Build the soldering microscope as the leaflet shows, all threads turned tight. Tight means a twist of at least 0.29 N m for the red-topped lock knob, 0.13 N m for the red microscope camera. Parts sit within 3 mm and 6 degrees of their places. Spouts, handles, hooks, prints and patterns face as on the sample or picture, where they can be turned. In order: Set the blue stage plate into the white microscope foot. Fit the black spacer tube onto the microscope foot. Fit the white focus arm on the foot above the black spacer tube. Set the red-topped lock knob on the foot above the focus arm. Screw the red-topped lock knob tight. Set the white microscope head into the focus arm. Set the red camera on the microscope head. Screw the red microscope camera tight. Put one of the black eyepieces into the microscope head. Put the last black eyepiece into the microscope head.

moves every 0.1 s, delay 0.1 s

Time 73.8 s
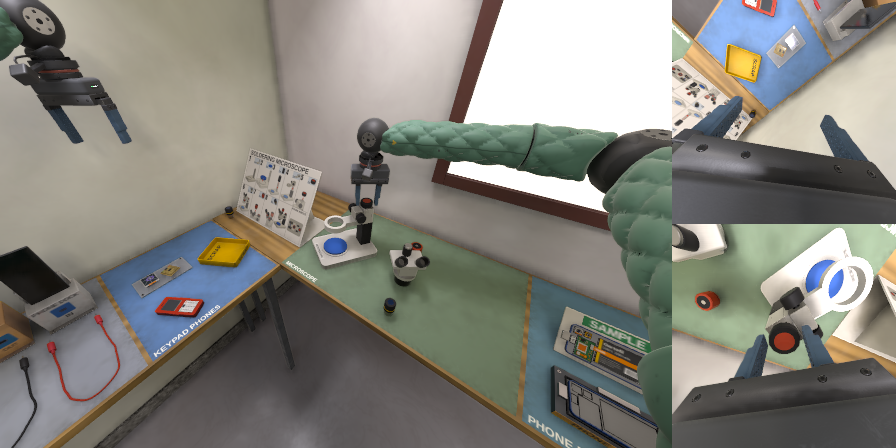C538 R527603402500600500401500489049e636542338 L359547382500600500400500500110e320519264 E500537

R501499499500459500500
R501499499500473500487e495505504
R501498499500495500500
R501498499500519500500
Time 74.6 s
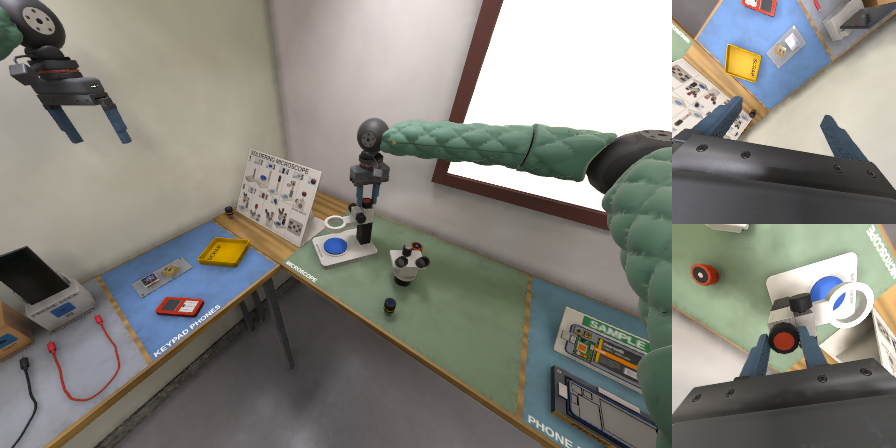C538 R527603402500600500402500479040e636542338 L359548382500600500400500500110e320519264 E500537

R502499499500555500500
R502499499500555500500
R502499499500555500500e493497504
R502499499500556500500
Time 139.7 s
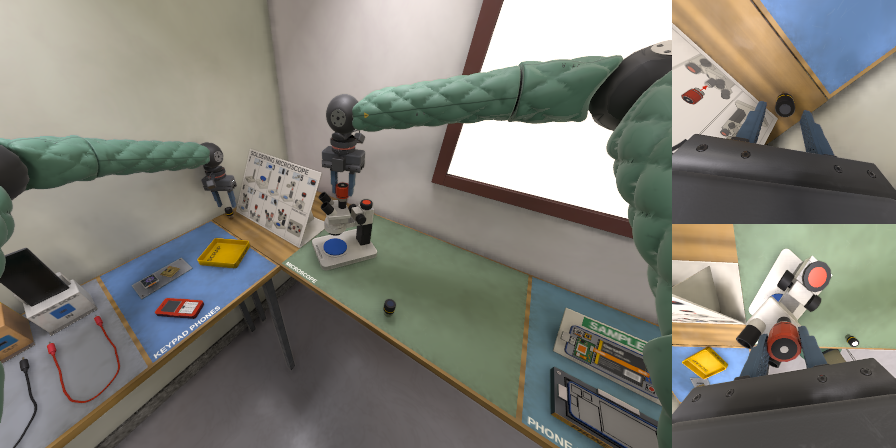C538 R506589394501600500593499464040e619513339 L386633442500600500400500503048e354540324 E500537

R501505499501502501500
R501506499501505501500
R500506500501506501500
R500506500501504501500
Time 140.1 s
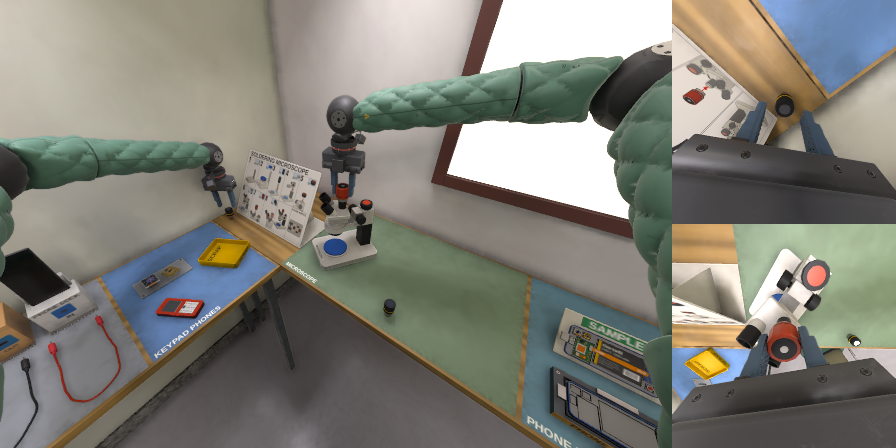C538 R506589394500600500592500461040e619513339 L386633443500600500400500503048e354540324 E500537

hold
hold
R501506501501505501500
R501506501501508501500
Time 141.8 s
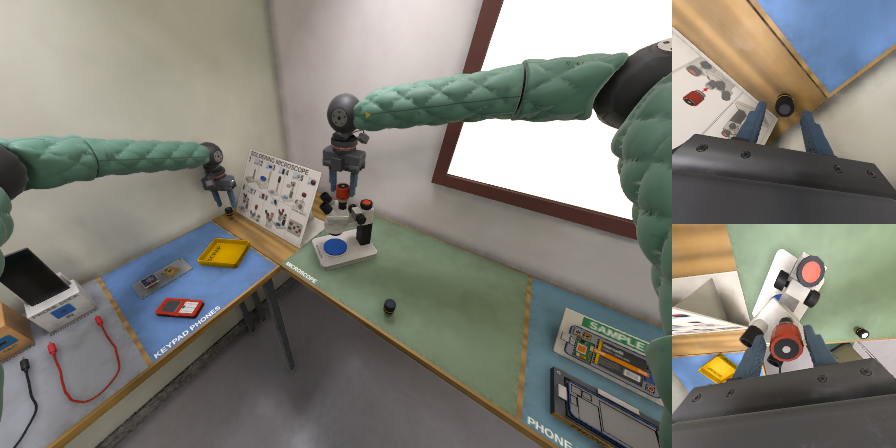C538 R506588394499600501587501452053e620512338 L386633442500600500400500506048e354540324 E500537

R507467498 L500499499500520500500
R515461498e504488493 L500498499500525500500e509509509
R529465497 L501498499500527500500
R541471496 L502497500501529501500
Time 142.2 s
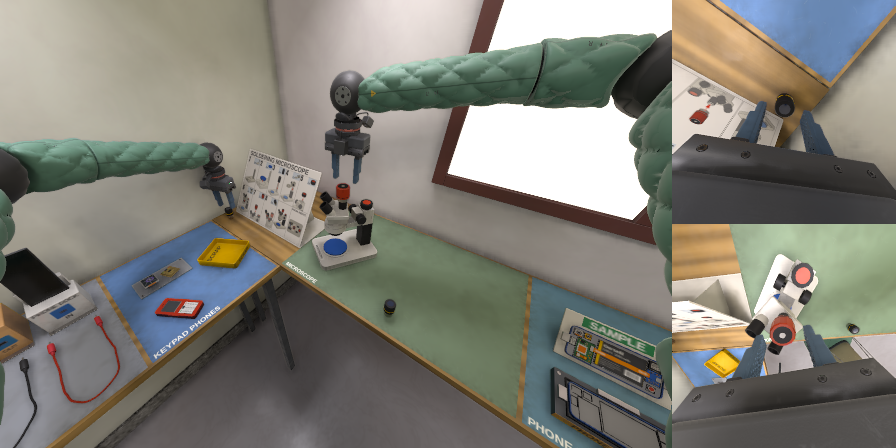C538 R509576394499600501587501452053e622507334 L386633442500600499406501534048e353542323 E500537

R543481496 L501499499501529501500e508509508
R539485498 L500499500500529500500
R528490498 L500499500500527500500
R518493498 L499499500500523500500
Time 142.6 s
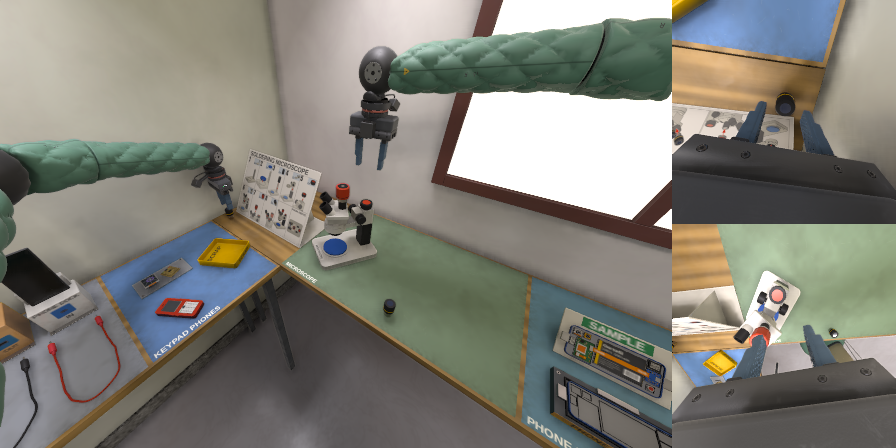C538 R526566393499600501587501452053e635505326 L386633443500600500429500570048e353543324 E500537

R510496498 L500499499500517500500
L501499499500511500500
R503498499 L501498498500506500500e510503509
L501497499500503500500
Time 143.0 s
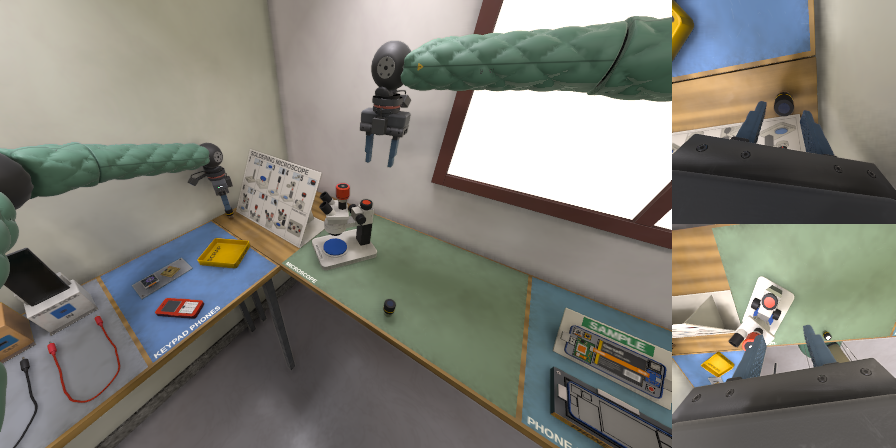C538 R531565393499600501587501452053e639506324 L385633443500600500450500587048e352545324 E500537

hold
hold
hold
hold
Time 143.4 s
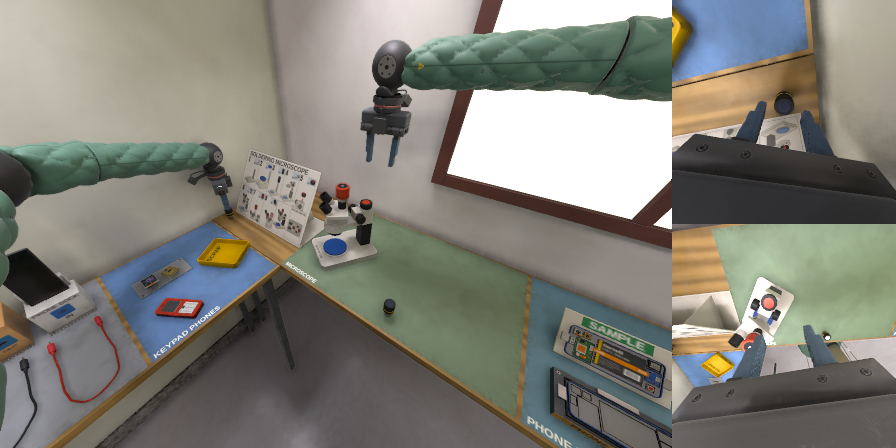C538 R531564393499600501587501452053e639506323 L385633443500600500453500588048e353544324 E500537

hold
R500499498 L501498498
hold
R501499499
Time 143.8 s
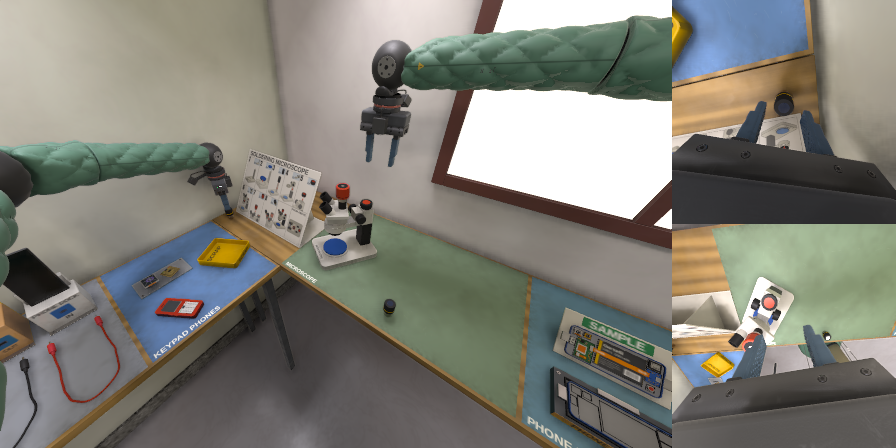C538 R531564393499600501587501452053e639506324 L385633443500600500453500588048e353544324 E500537

hold
R501499499
hold
L501499499
L501501499
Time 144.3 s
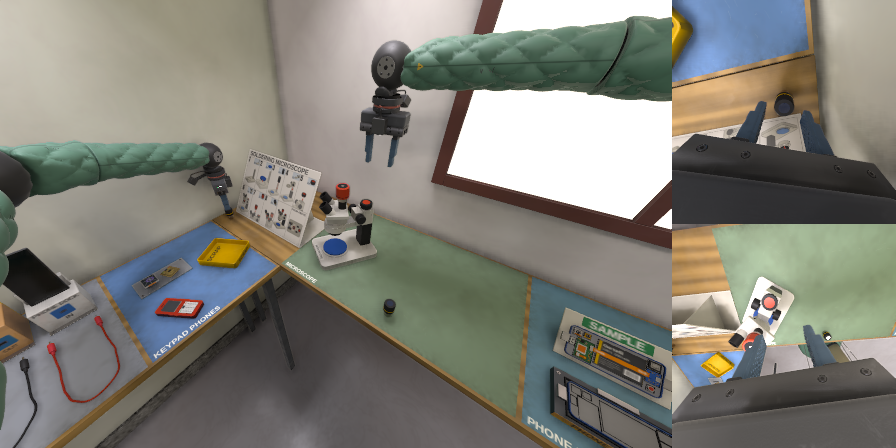C538 R531564393499600501587501452053e639506324 L385633443500600500453500588048e353544324 E500537

L501506499500501501500
L500511499
L500513499
L500512499
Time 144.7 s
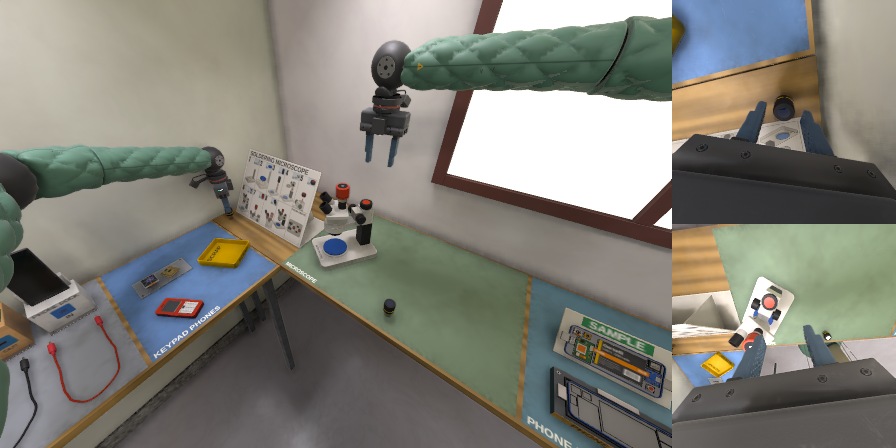C538 R531564393499600501587501452053e639506324 L385637443500600500453500589048e353545324 E500537

L501509498
L501504498
hold
L501498499
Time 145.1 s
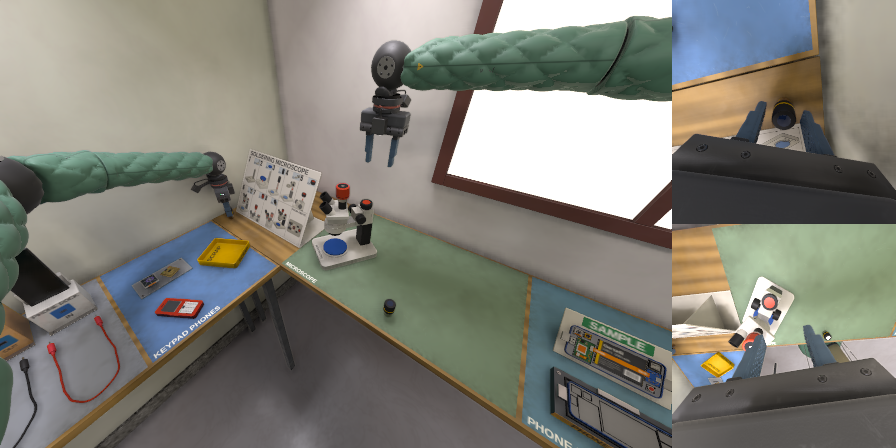C538 R531564393499600501587501452053e639506324 L385641443500600500453500589048e353548325 E500537

L501498499501500500475
hold
hold
hold
hold
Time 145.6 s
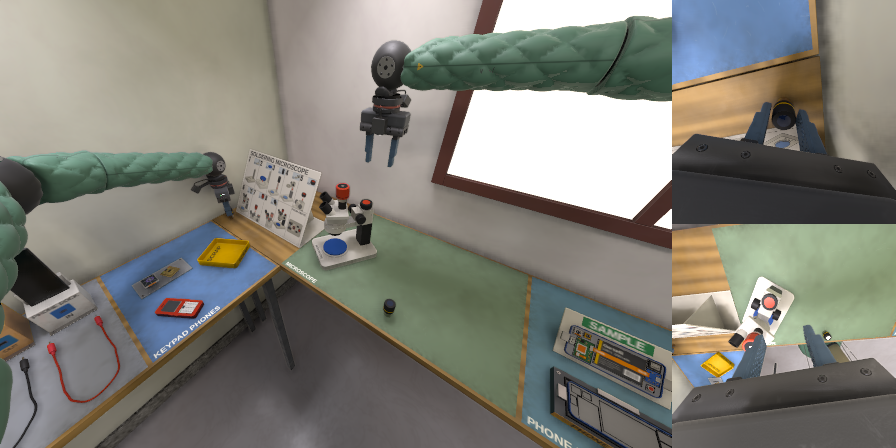C538 R531564393499600501587501452053e639506324 L385642443500600500453499589029e353548325 E500537

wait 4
L501496499
L501492499
L502485498
L505479495500500499500e506496505
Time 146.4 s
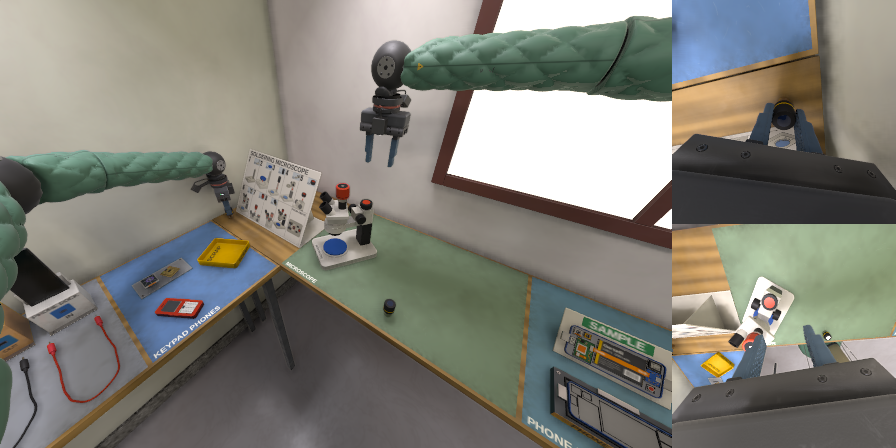C538 R531564393499600501587501452053e639506324 L385641443500600500453500589029e353548324 E500537

L515473489500500498500e503492502
L524470484500501497500e500491498
L533468479501501494500e496492495
L539470475502502492500e493496493
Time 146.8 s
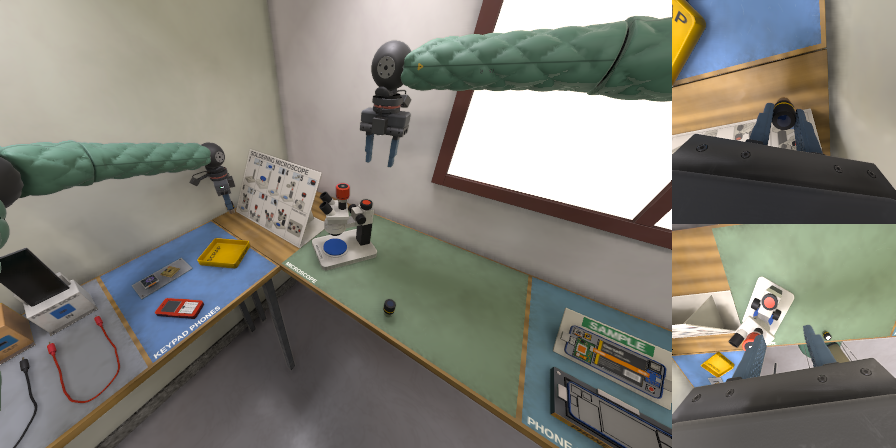C538 R531564393499600501587501452053e639506323 L391630439503600501454500589029e350542321 E500537

L543470472502502491500e493496493
L544471472501502491500e494495492
L544473472501502491500e497497496
L545474471501502491500e497498496
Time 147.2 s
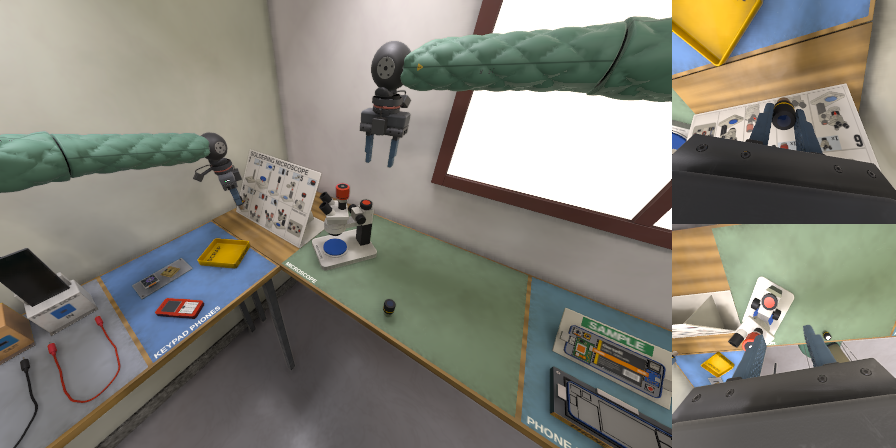C538 R531565393499600501587501452053e639506324 L406620430513599504456502590029e344538315 E500537

L545473471501502492500e499499499
L545473471501502493500e501498501
L546474471501502492500e502496501
L546474471501502492500
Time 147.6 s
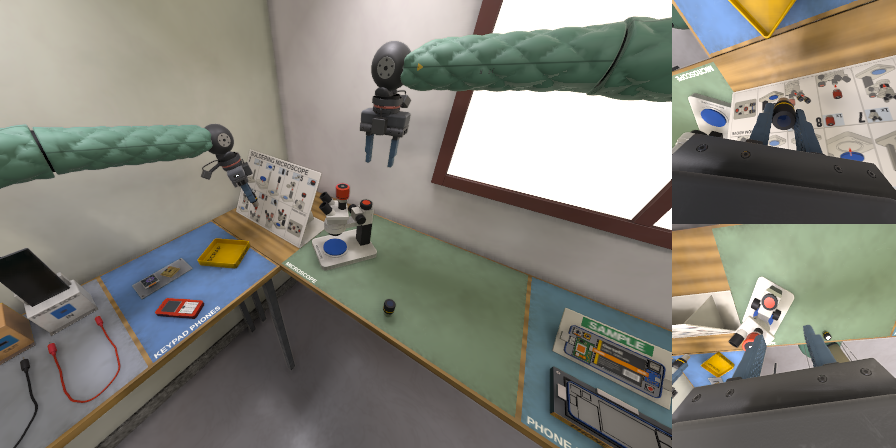C538 R531565393499600501587501452053e639506324 L428608417526596505460506591029e341535310 E500537

L545473471501502492500
L544474471500502493500e505497505
L544475471500502493500e506496506
L543475473501502493500e507496507
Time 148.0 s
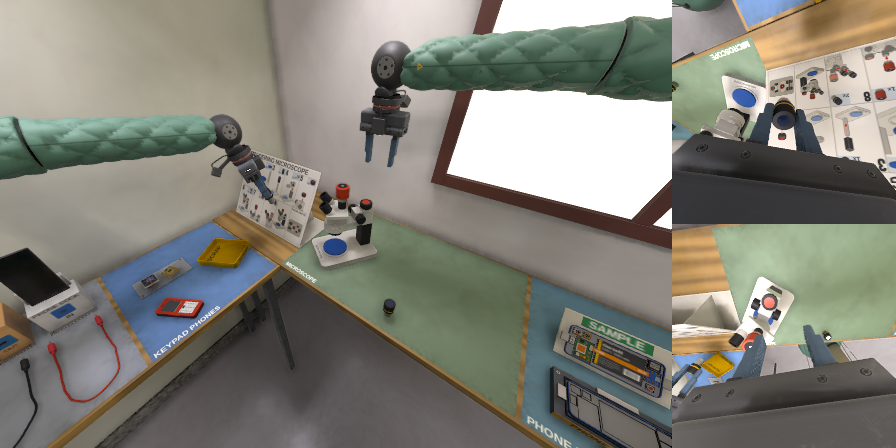C538 R531564393499600501587501452053e638506324 L447597405536593506463509592029e341532309 E500537

L540478475501502492500e506499507
L536481477500501492500e506500507
L533484479500501493500
L531485481501502493500
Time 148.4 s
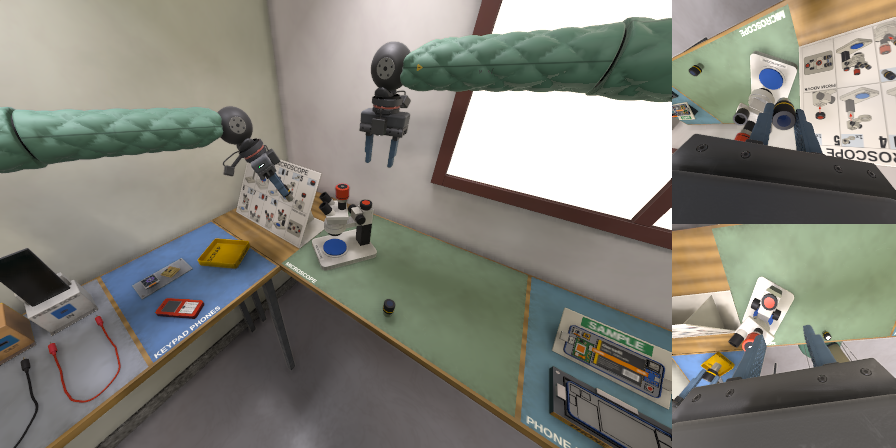C538 R531565393499600501587501452053e638506324 L464588395546588506466512593029e341530310 E500537

L531487482501502494500
L530490483500501495500e511500512
L529494484500501496500e513498513
L526497488
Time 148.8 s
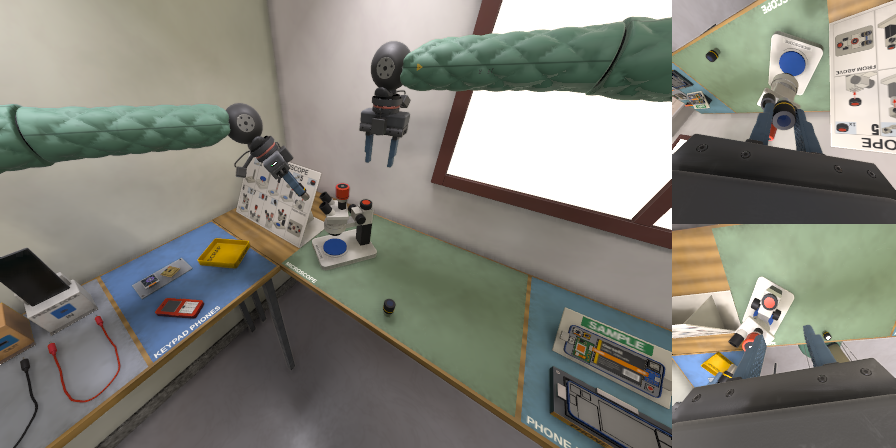C538 R531565393499600501587501452053e638506324 L477583387554584506469514594029e344530312 E500537

L520502492500500498500
L512505496
L506504499
L503502499
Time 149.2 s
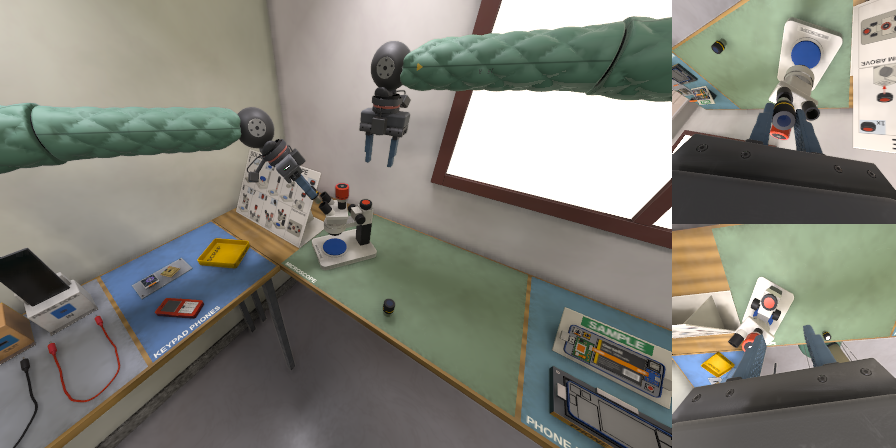C538 R531565393499600501587501452053e638506324 L485584384557582505470514594029e346529315 E500537

hold
hold
hold
hold
hold
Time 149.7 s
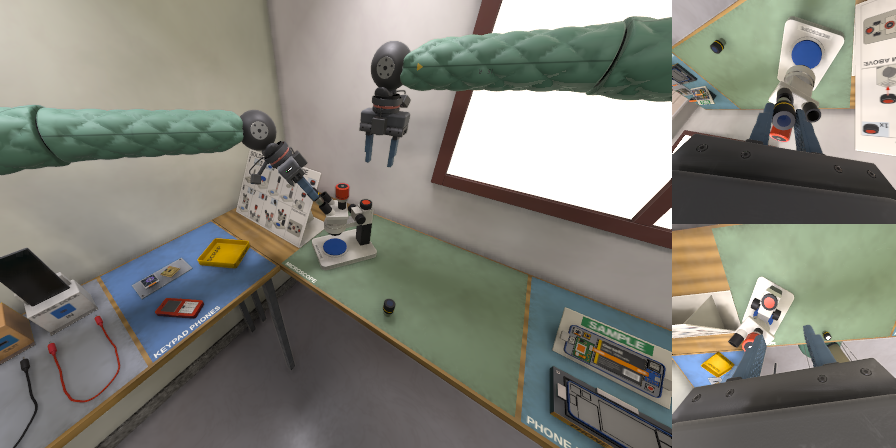C538 R531565393499600501587501452053e638506324 L486585384557582505470514594029e347530316 E500537

hold
L501498499500501500500
L501499499
L501501500501502499500
L502502500501503499500
L503503500
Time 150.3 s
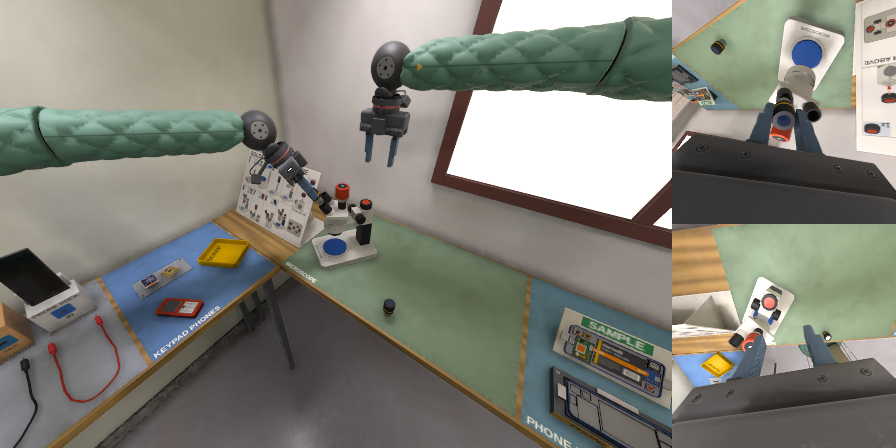C538 R531565393499600501587501452053e638506324 L486585384557582505471514595029e347531316 E500537

L504503500500501500500
L504503499
L504503499
L504503499
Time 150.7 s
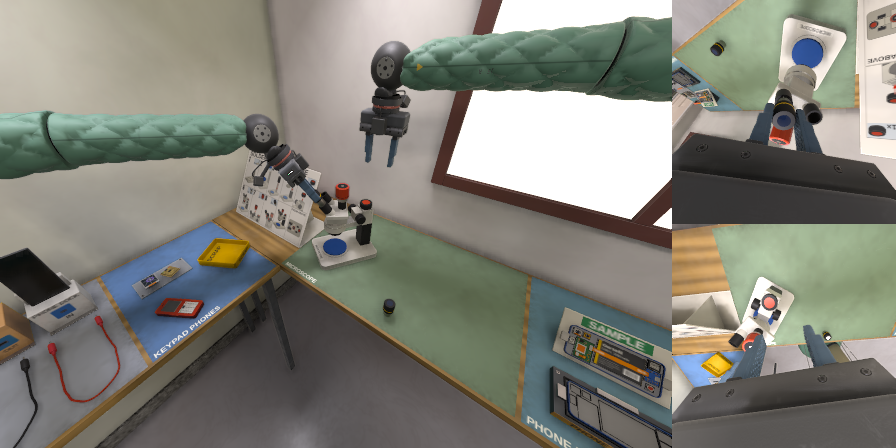C538 R531565393499600501587501452053e638506324 L487587385558582503474514595029e348532317 E500537

L504503499
L504503498e507501507
L504503499
L504502499
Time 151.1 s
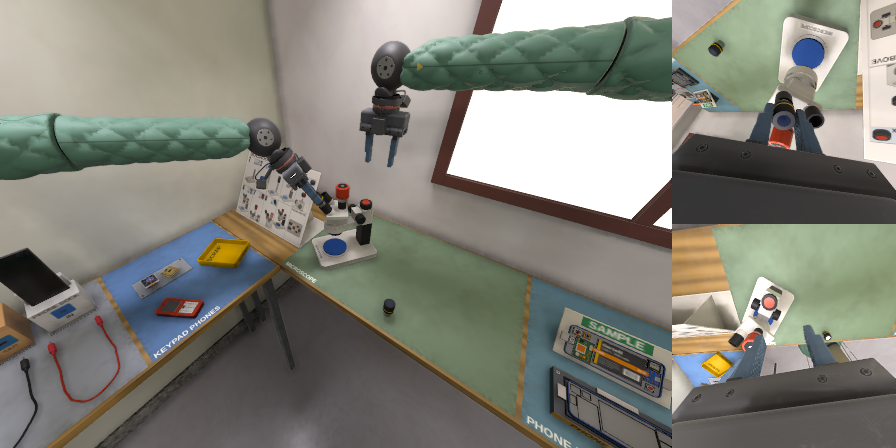C538 R531565393499600501587501452053e638506324 L489590385558582504474514595029e349532318 E500537

L503503499
L503503499
L503502499
L503501498
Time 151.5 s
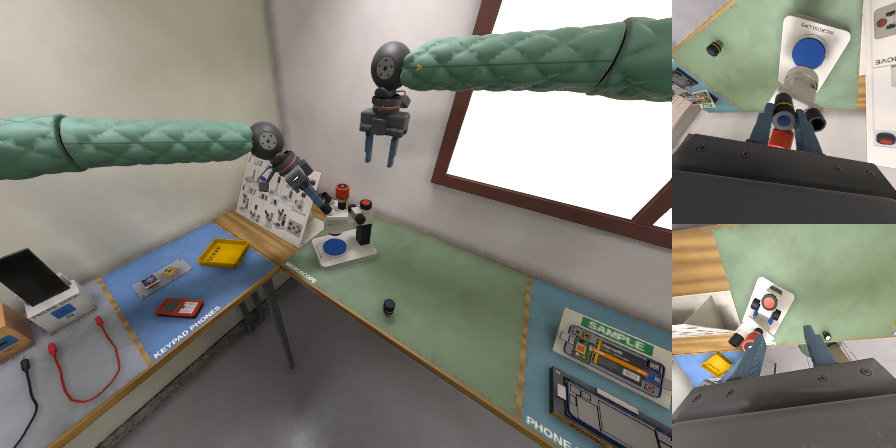C538 R531565393499600501587501452053e638506324 L490592385558582504474514595029e350532319 E500537

hold
hold
hold
L502500498500498500500
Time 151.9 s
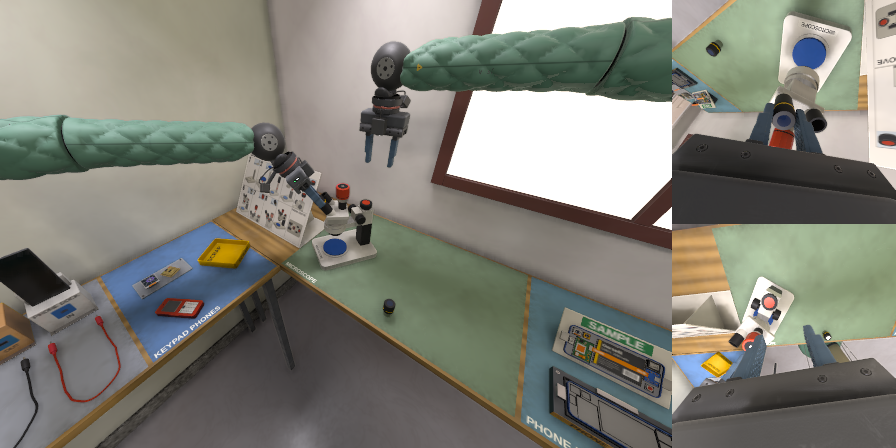C538 R531565393499600501587501452053e638506324 L490592385558582504474514595029e350532320 E500537

L503500497500494500500
L504500496500491500500
L505500495500488500500
L506500494500487500500e504489501
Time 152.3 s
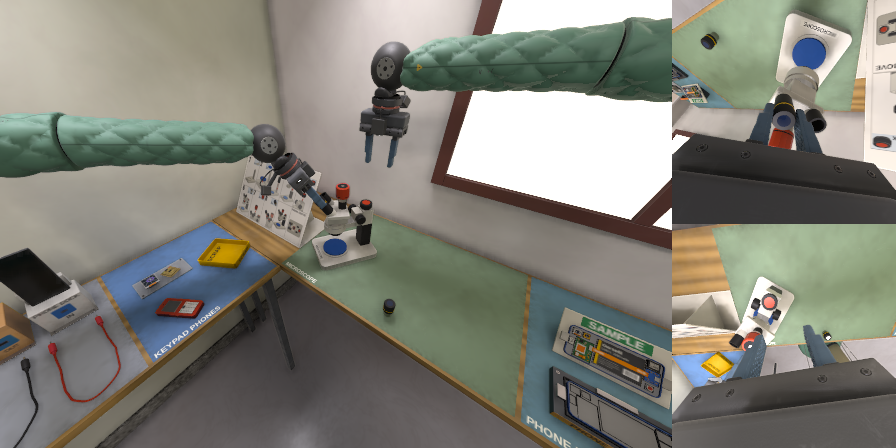C538 R531565393499600501587501452053e638506324 L491592384557582508466514593029e350531319 E500537

L506500495500487500500e506487502
L505500496500489500500e507490503
L504500496500491500500
L503500497500494500500
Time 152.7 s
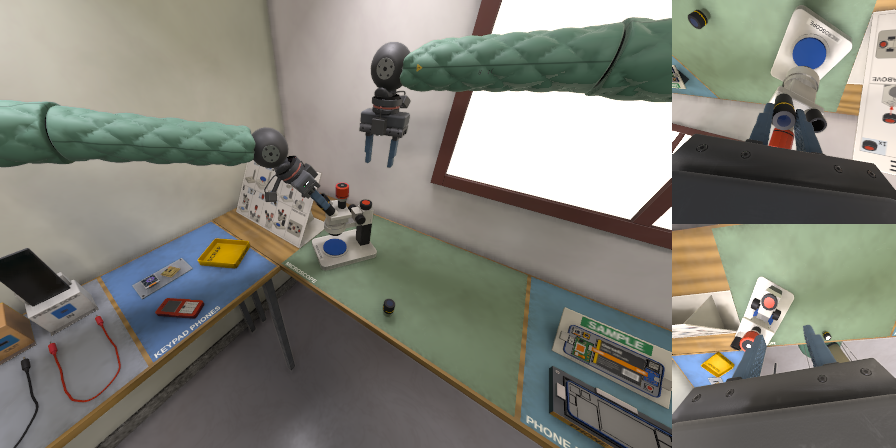C538 R531565394499600501587501452053e638506325 L493592383554582520448514584029e351524318 E500537

L502500498500496500500
hold
hold
hold
L500499499
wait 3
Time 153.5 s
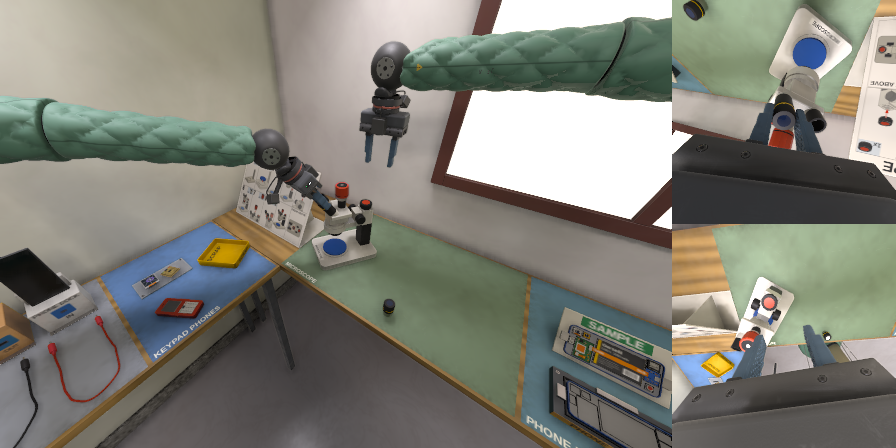C538 R531565393499600501587501452053e638506324 L493592382554581522444514582029e351522317 E500537

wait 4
L500499499500500500513
hold
hold
L501498498
L501497498
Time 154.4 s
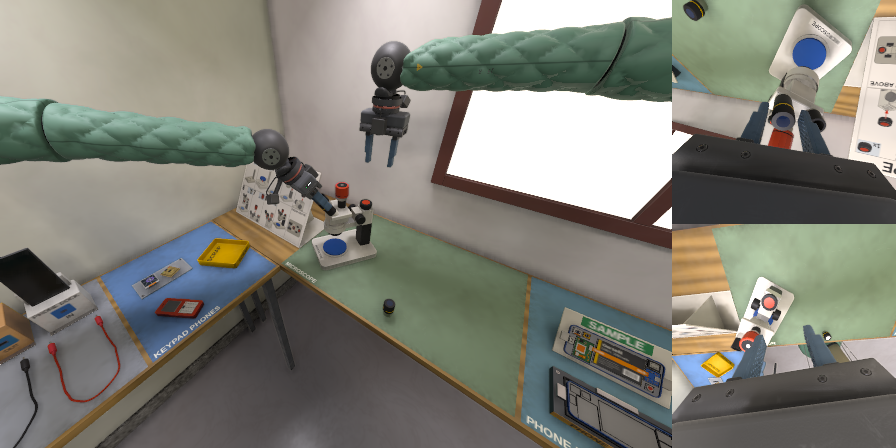C538 R531565393499600501587501452053e638506324 L493592382554581522444515582042e351522317 E500537

L500496498
L497493497
L491484495
L487479490499500502500
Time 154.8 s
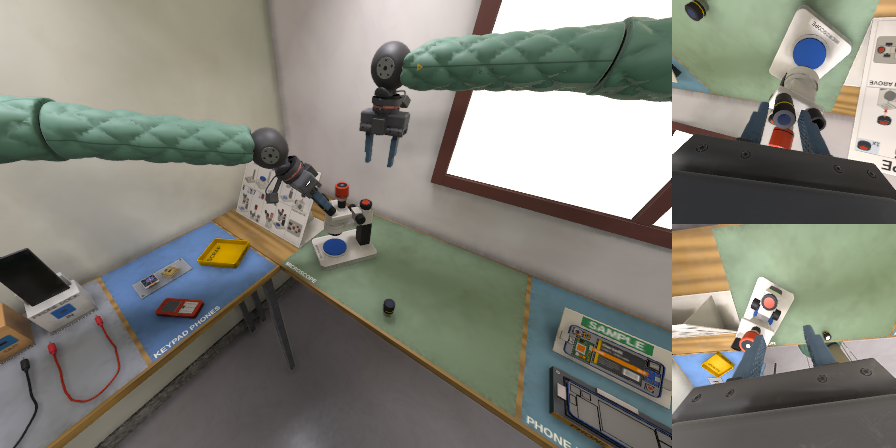C538 R531565393499600501587501452053e638506324 L492591382554581522444514582042e350522317 E500537

L490485477498499505500e497490493
L498497465497498508507e504484498
L506509460497498509500e513484506
L513517459496498510500e520486514
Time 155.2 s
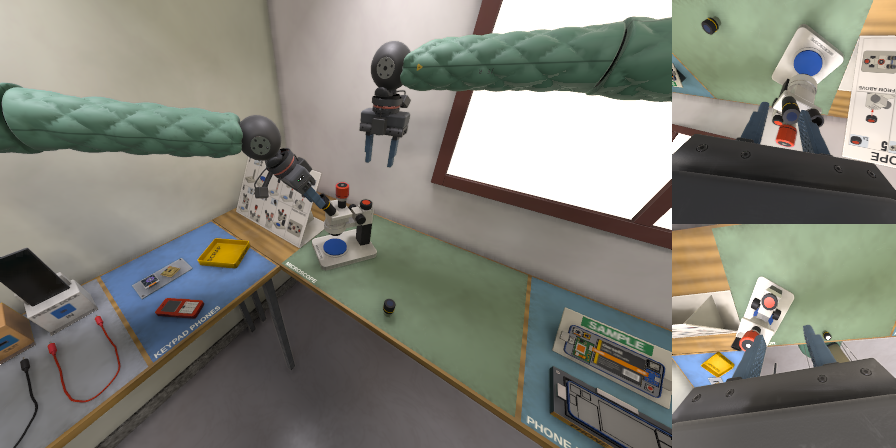C538 R531565393499600501587501452053e638506324 L489586373548585521442513581048e349517312 E500537

L517524458496499510500e527488520
L521527457496499509500e533489524
L525528460496498509500e541491530
L529528462496498509500e550491534
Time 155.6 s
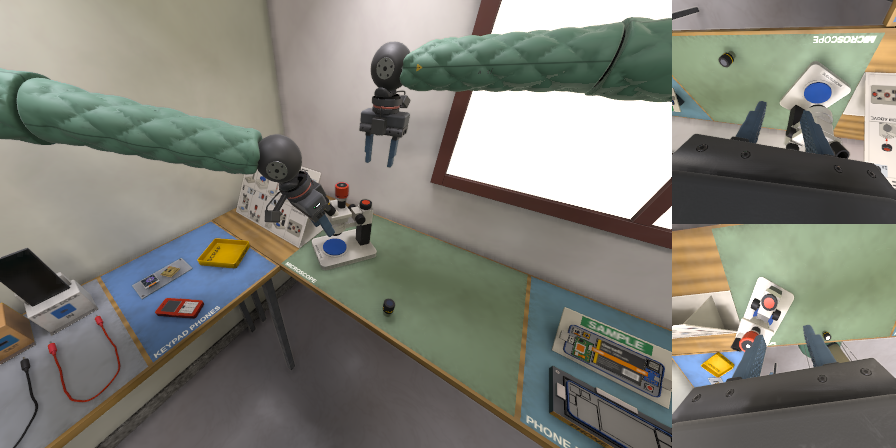C538 R531565394499600501587501452053e638506325 L496596355535592517439509579049e358510318 E500537

L534528466495499509500e558493537
L538528472495499509500e564498538
L541528477496498508500e569501536
L543527481496498508500e572505533
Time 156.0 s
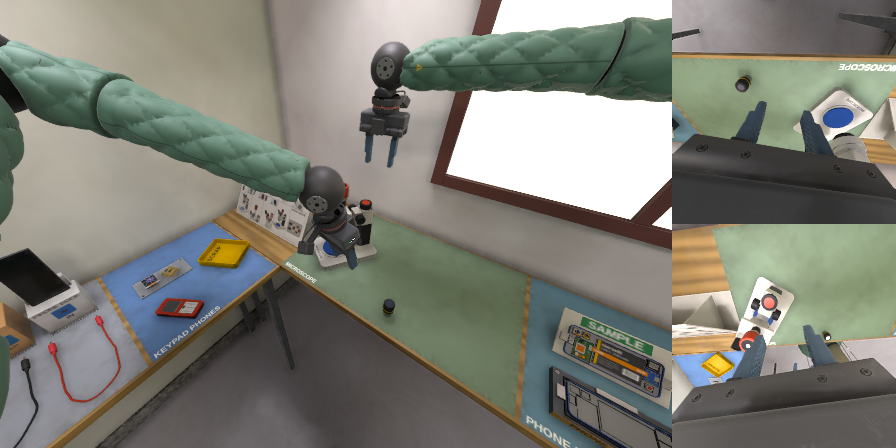C538 R531565394499600501587501452053e638506325 L510609341522597511436506576049e383505333 E500537

L542527483495499509500e572510530
L542528485495499509500e572516527
L536528487496498508500e562519521
L529528489497498506500e551522517
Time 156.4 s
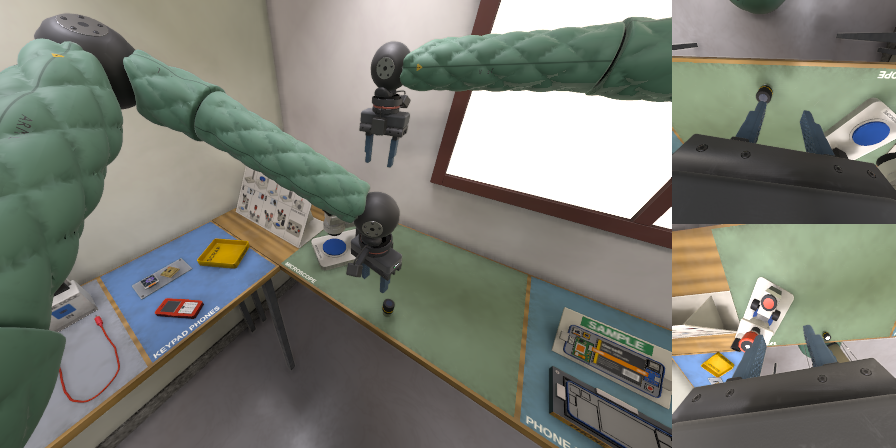C538 R531565393499600501587501452053e637506324 L526620335510599505434503575049e414507346 E500537

L517523493498499504500e532521512
L507517496498500502500e518517508
L501509498499500501500e507513505
L499504499e502510504
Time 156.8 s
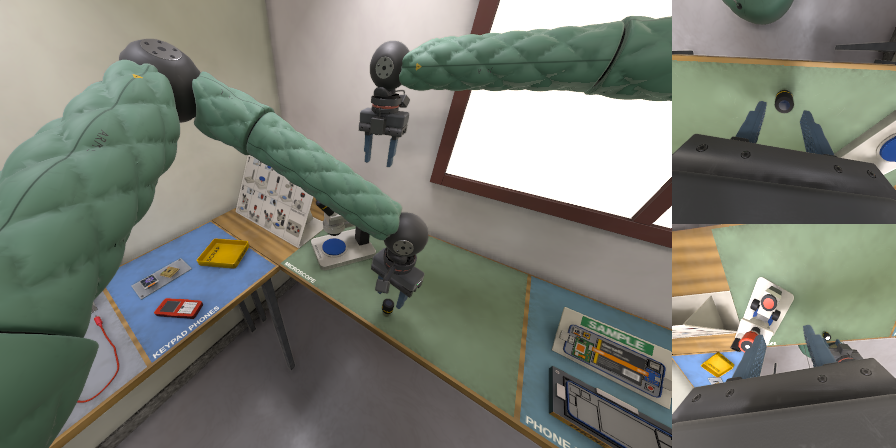C538 R530565393499600501587501452053e636506324 L537632331501600500432500573049e429513351 E500537

Le502507502
hold
hold
hold
